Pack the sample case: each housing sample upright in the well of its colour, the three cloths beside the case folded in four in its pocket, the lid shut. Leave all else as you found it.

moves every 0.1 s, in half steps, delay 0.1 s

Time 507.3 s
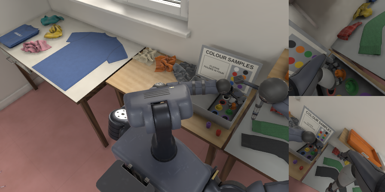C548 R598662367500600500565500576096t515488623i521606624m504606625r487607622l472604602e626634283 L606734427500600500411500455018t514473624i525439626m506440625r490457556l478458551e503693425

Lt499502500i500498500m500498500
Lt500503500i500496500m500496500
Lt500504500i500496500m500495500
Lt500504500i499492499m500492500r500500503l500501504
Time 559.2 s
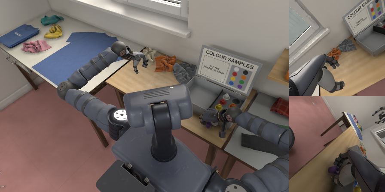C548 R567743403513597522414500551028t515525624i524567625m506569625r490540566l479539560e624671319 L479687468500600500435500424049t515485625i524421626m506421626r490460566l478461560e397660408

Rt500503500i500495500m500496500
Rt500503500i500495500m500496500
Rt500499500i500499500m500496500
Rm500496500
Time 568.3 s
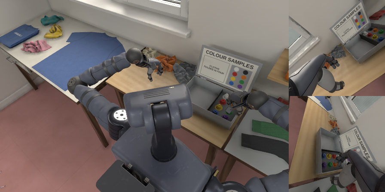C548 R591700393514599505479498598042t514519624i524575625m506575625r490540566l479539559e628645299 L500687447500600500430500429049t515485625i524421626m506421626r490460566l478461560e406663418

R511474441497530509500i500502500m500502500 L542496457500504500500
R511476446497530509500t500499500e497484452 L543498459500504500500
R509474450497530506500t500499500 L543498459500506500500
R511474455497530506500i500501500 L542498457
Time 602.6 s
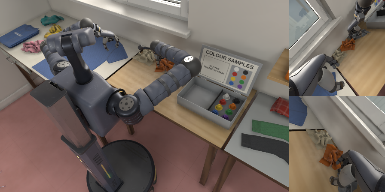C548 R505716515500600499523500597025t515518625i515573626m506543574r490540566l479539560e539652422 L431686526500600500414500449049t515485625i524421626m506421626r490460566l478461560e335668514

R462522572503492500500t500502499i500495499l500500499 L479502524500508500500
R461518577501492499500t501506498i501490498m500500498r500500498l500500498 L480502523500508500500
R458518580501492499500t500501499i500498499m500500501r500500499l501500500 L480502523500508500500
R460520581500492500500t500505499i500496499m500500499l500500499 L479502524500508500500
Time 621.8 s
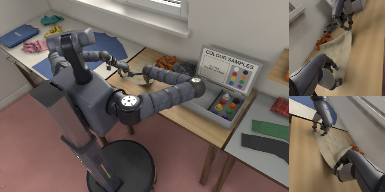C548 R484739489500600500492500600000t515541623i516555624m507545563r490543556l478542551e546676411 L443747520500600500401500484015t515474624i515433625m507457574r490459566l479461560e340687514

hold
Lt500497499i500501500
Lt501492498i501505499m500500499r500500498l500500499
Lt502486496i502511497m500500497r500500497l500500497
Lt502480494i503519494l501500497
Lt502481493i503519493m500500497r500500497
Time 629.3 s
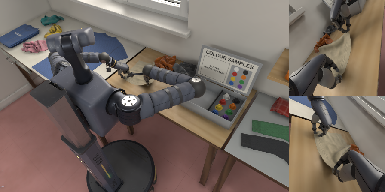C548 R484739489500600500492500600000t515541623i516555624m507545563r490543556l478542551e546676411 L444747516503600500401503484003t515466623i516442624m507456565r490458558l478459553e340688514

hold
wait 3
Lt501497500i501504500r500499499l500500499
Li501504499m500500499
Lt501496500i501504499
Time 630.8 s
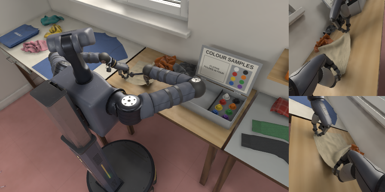C548 R484739489500600500492500600000t515541623i516555624m507545563r490543556l478542551e546676411 L444747516503600500401503484000t515461622i517447624m507455563r490457556l478458551e339688514

L500492500t501489497
L500488500t501489496i502511495
L500486500t501489496i502512495
L500484500t501489496
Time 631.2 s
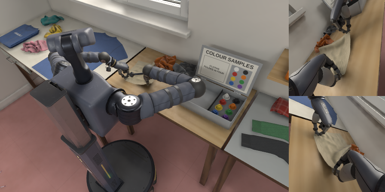C548 R484739489500600500492500600000t515541623i516555624m507545563r490543556l478542551e546676411 L444745517503600500401503484000t516460623i517447624m507455563r490457556l478458551e339687514

L501482499
L501480499
L500478500t501488496
L500480500
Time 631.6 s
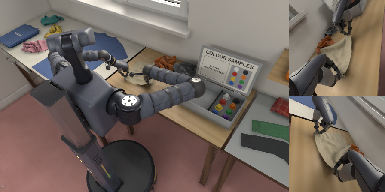C548 R484739489500600500492500600000t515541623i516555624m507545563r490543556l478542551e546676411 L444741516503600500401503484000t516458622i518449623m507455563r490457556l478458551e339686514

L500488500
Li501510496
Lt500500502i499498503m499502511r500503510l501503509
Li499498502
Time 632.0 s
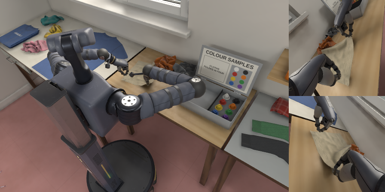C548 R484739489500600500492500600000t515541623i516555624m507545563r490543556l478542551e546676411 L444739517503600500401503484000t515459623i517449623m507455563r490457556l478458551e339685514

Li500501500m500501506r500502505l501502505
Lt500505501i500493501m500500507r500500502l500500502
Lt500520503i500479503m499495524r500500501
Lt501532502i502462502m499472546
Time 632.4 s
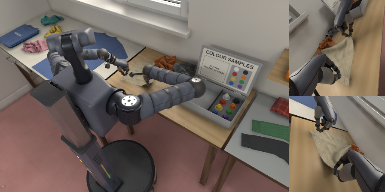C548 R484739489500600500492500600000t515541623i516555624m507545563r490543556l478542551e546676411 L444739517503600500401503484000t515460625i516446625m506457573r490460564l479461558e339685514

Lt501538499i506458498m499448545
Lt500535496i504475498m501448528
Lt500524496i502487498m501466508
Li503492498m501483500
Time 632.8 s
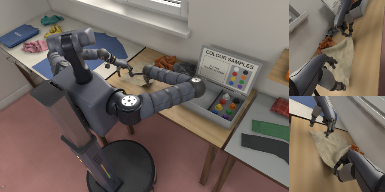C548 R484739489500600500492500600000t515541623i516555624m507545563r490543556l478542551e546676411 L444739517503600500401503484077t515500626i521402626m505412625r490460566l478461559e339685514

Lm501491500
hold
Lm500497500
L503500500500498500500t500492502i500504501m500504500
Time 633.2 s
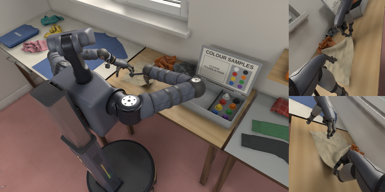C548 R484739489500600500492500600000t515541623i516555624m507545563r490543556l478542551e546676411 L444739517503600500401503484096t515512623i523395624m506395626r490460566l478461559e339685514

L516502504500490500500t500484502i500512501m500512500
L526506508500482503500t500485501i500512501
L521508507500486503500t499489500i500511500m500511500
L509508503t499501500i500499500m500501500
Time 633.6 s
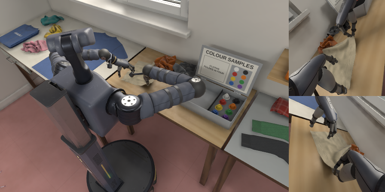C548 R484739489500600500492500600000t515541623i516555624m507545563r490543556l478542551e546676411 L447740517502600500403502477079t516499625i523405626m506404626r490460566l478461559e342688515

L500510500t500491500i500506500m500507499r500500499l501500499
L499510499t500497500i500502500m500503500r500500501l501500500
L500510500t500499500m500505500
L501508499t500502499i500499499m500501500r500500501
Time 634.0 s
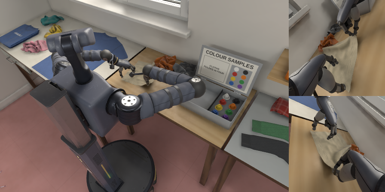C548 R484739489500600500492500600000t515541623i516555624m507545563r490543556l478542551e546676411 L448742518501600500403501475066t515492625i523411626m506411625r490460566l479461559e343690515

L501508499t501486499i500506500m500508499r500500498l500500499
L500508500t500500499i500502500m500502500r500500499l500500501
L500510500t500492500i500506500m500505500l500500499
L500510500t499507500i500499500m500497501r500500501l500500501
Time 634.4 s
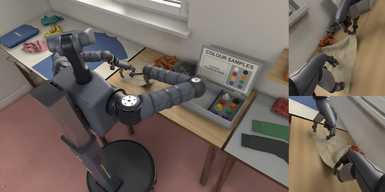C548 R484739489500600500492500600000t515541623i516555624m507545563r490543556l478542551e546676411 L448744518501600500403501475056t516486624i523414626m506416625r490460565l479461559e343690515

L500510500m500498500
L500508500
L499508499
L500506500
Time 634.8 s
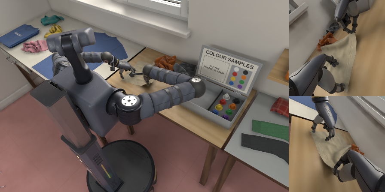C548 R484739489500600500492500600000t515541623i516555624m507545563r490543556l478542551e546676411 L448746518501600500403501475063t515492624i523414626m506414625r490460566l479461560e344691515

L500506500
L500504500
hold
Lt501500500
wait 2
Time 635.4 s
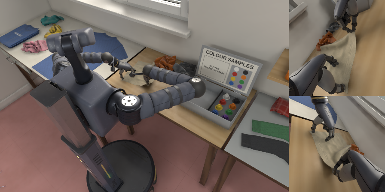C548 R484739489500600500492500600000t515541623i516555624m507545563r490543556l478542551e546676411 L448747518501600500403501475064t515493624i523414626m506414625r490460566l479461560e344691515

Lt500496500i500501500m500502500
Lt501489500i500504500m500505500r500500498l500500498
Lt501482499i500508500m500508499r500500497l501500497
Lt501483499i500508500m500508499
Li500507499m500507499r500500497l501499497
Li500505499m500505500r500500497
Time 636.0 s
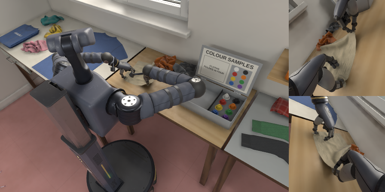C548 R484739489500600500492500600000t515541623i516555624m507545563r490543556l478542551e546676411 L448747518501600500403501475041t515478624i523421626m506422624r490460563l479461557e344691515

Lt500498500l500500498
Lt500502500i500501500m500500501r500499500l501500500
Lt500508501i500496501m500495501r500500502l500500502
Lt499512501i500494501m500493501r500500504l500500503
Lt499513501i500494500m500493500r500500504
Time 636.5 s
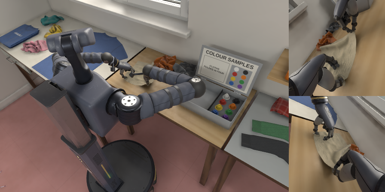C548 R484739489500600500492500600000t515541623i516555624m507545563r490543556l478542551e546676411 L448747518501600500403501475040t515478624i523423625m506423625r490460562l479460556e344691515

Lt500512501m500496500r500500502l500500502
Lt500509500r500500502
Lt500507500l500501501
Lt501500500l500501501
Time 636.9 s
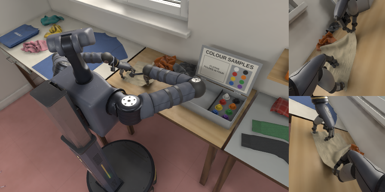C548 R484739489500600500492500600000t515541623i516555624m507545563r490543556l478542551e546676411 L448747518501600500403501475056t515489624i523418625m506418625r490460566l479460559e344691515

Lt501491500i500503500m500503500r500500499
Lt501483499i500507500m500506499r500500497l500500498
Lt502476496i499510499m500510498l501500497
Lt501479496i499509499m500509498r500500497
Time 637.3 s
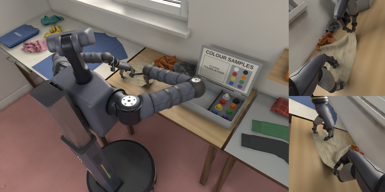C548 R484739489500600500492500600000t515541623i516555624m507545563r490543556l478542551e546676411 L448747518501600500403501475038t515477623i523424625m506424624r490460564l479461558e344691515

Lt501490498i500506499m500506499r500500497l501499497
Lt500500501i500503500m500503500r500500497
Lt499504502m500501501l500500498
Lt499506502i500499501m500499501r499500500l501500500
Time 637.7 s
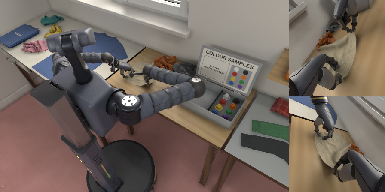C548 R484739489500600500492500600000t515541623i516555624m507545563r490543556l478542551e546676411 L448747518501600500403501475024t516468622i523430624m506430624r490460561l479460555e344691515

Lt499511502i501496501m500495501r500500502l501501502
Lt499514502i501494501m500493501l500500504
Lt500514502i501493501r500500502
Lt500512501r500500502l500500503
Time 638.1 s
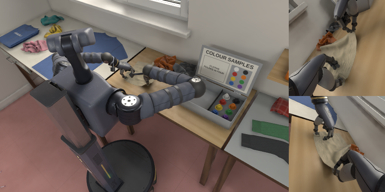C548 R484739489500600500492500600000t515541623i516555624m507545563r490543556l478542551e546676411 L448747518501600501403501475037t515477624i524425625m506424625r490460563l479461557e344691515

Lt500510501i500498500r500500502l500500502
Lt500508500r500500502
Lt500504500i500502499m500501500r500500502
Lt501500500i500501500
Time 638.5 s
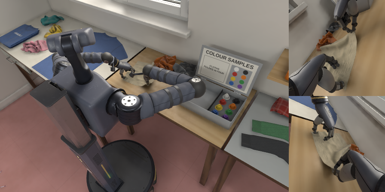C548 R484739489500600500492500600000t515541623i516555624m507545563r490543556l478542551e546676411 L448747518501600500403501475048t515486624i524423625m506423625r490460566l479461560e344691515

Lt501490499i500504499m500503499r500500499l500500499
Lt501481497i499507499m500507498r500500497l500500497
Lt502472494i499511498m500510497
Lt502474493i499512498m499512497r500500497l501500497
Lt501488497i499508499m500507499r500500497l501499498
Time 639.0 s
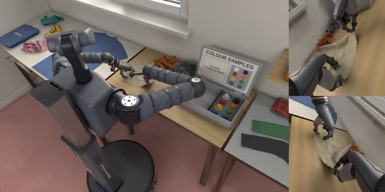C548 R484739489500600500492500600000t515541623i516555624m507545563r490543556l478542551e546676411 L448747518501600500403501475025t516469622i523430624m506430623r490460563l479461557e344691515

Lt500501501i500503500m500503501l501499498
Lt499507503i500499501m500499502l500500499
Lt499512504i501495501m500496502r500500502l501500501
Lt499516504i501492502m500493502r500499504l500501504
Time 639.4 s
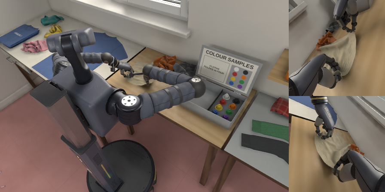C548 R484739489500600500492500600000t515541623i516555624m507545563r490543556l478542551e546676411 L448747518501600500403501475009t516460620i523437623m506436623r491460561l479460555e344691515

Lt499516504i501491502m500492502r500500504
Lt499512502i501492501r499499503l500500502
Lt500510501r499500502l500500501
Lt500508500i500498500
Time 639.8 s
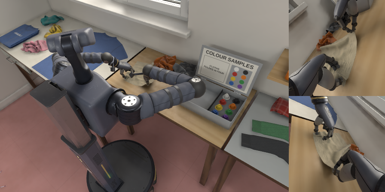C548 R484739489500600500492500600000t515541623i516555624m507545563r490543556l478542551e546676411 L448747518501600501403502475032t515475624i524428625m506428625r490460565l479461559e344691515

Lt500507500i500501500
Lt500501500i499500500m500501499
Lt501491499i499503499m500504499r500500499
Lt502482497i499506499m500507498r500500497l500500498
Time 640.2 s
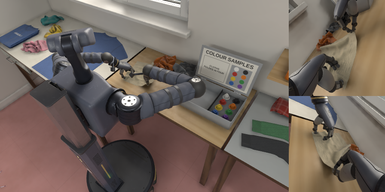C548 R484739489500600500492500600000t515541623i516555624m507545563r490543556l478542551e546676411 L448747518501600501403501475039t514481624i524426625m506428625r490460566l479461559e344691515

Lt503474494i499511498m500510497
Lt502480494m500509497r500500497l501500497
Lt500492498i500505499m500504499r500500497
Lt499503502m500501501l501499498
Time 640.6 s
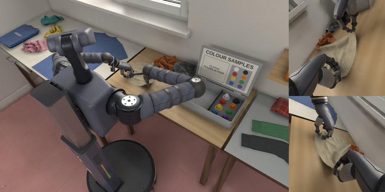C548 R484739489500600500492500600000t515541623i516555624m507545563r490543556l478542551e546676411 L448747518501600500403501475006t517458619i522436624m506437622r490460563l479461557e344691515

Lt499508504i501499501m500498502r500500497l501499498
Lt499508504l500500498
Lt499506502i500498501m500499501r500499497l500500498
Lm500500501r500499499l500499499
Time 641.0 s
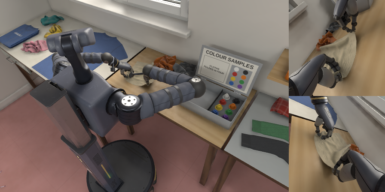C548 R484739489500600500492500600000t515541623i516555624m507545563r490543556l478542551e546676411 L448747518501600500403501475012t516463623i523436624m506437624r490460560l479460554e344691515

Lt500503501i500499501l500499500
Lt500503501m500500501r500499502l500500502
Lt500501500r500500503
Lt501491498i500504499m500505499r500500502
Lt502481493i499509497m500509496r500500499l501500500
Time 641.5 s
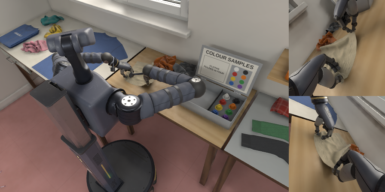C548 R484739489500600500492500600000t515541623i516555624m507545563r490543556l478542551e546676411 L448747518501600501403501475015t515466623i523436625m506437625r490459561l478460555e344691515

Lt503477491i499512496m500511495r500499497l501499498
Lt502483492i499510497m499509496
Lt501488495r500499497l500499498
Lm499508497l500500498
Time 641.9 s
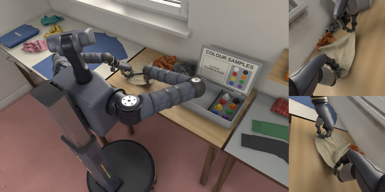C548 R484739489500600500492500600000t515541623i516555624m507545563r490543556l478542551e546676411 L448747518501600500403501475000t517452619i523444622m506443622r490458559l479459554e344691515

Lt501489495i499506498m500508497r499499498l500500498
Lt501488495i499508498m500509497
Lm500509496r500499499
Lt501487494m500509496r500499499
Lt501486493i498509496m500510495
L500498500
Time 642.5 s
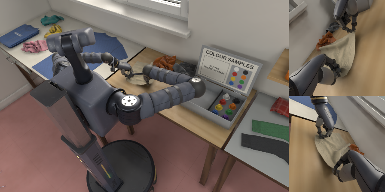C548 R484739489500600500492500600000t515541623i516555624m507545563r490543556l478542551e546676411 L448747518501600500403501475000t517451620i523444624m505444624r490457556l478459551e344691515

L500496500
L500492500
L500488500i498509497
L500486500
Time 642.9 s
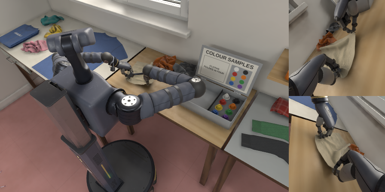C548 R484739489500600500492500600000t515541623i516555624m507545563r490543556l478542551e546676411 L448745518501600500403501475000t517451620i523444624m505445623r490457556l478459551e343691515

L500484500
L500482500m500510495
L500480500
L500480500
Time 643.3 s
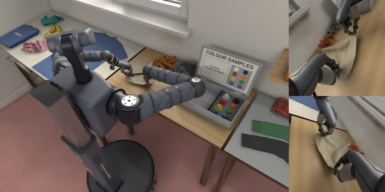C548 R484739489500600500492500600000t515541623i516555624m507545563r490543556l478542551e546676411 L448742518501600500403501475000t517451620i523444624m505445623r490457556l478459551e343690515

L500482500i499510496
L499488499
Lm500511495
Lt501486493
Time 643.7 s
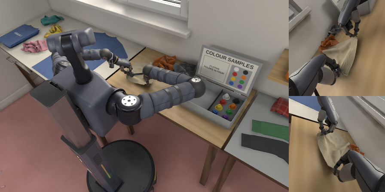C548 R484739489500600500492500600000t515541623i516555624m507545563r490543556l478542551e546676411 L448739518501600501403501475000t517451620i524445624m505445623r490457556l478459551e343689516

hold
Lt501485493
hold
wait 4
R500494497 L501494499
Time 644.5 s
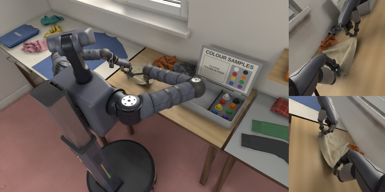C548 R484739489500600500492500600000t515541623i516555624m507545563r490543556l478542551e546676411 L448739518501600500403501475000t517451620i524444624m505445624r490457556l478459551e343689516

R500488494 L501488496
R500478489 L503478491500502500500
R498468484 L501470487500504500500
R500458480 L501460484500504500500
